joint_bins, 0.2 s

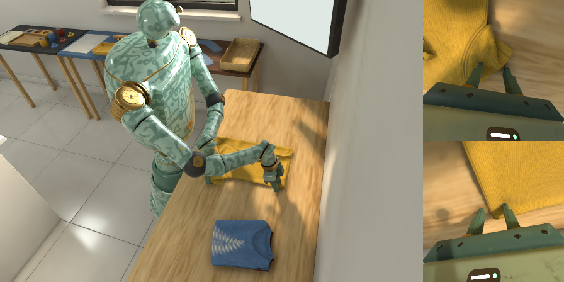R joints 60 15 -73 63 65 -81 -107, 591 -113 17, 31 0 -95, 0 100 0, 39. L joints 42 -15 -79 75 71 -116 120, 296 -155 17, 0 -3 -100, 0 -100 3, 44. Torso joints 354. Base. Camera 638 -839 1015, -30 64 -71, 94 34 -9

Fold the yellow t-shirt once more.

128 128 128 127 128 128 128 91 128 128 128 128 128 129 127 102 128 128 128 128
